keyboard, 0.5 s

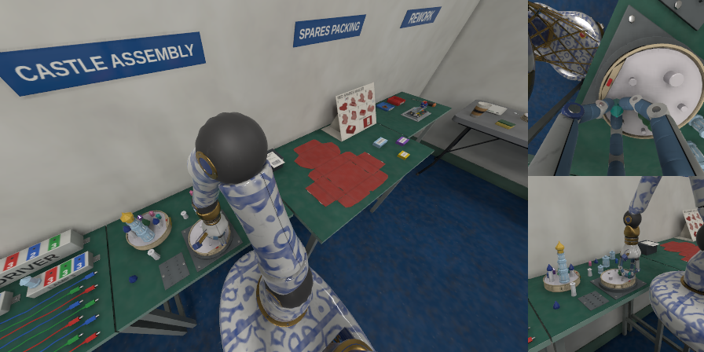R -177 681 301, -1 100 0, -56 -1 83, 10, tips 0 -12 145, 12 7 145, -12 8 145. Base. Camera 740, 0 73 68, 100 0 0

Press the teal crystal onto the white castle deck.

> f4 z32 thumb 0 -4 4 index 4 2 6 middle -3 1 7
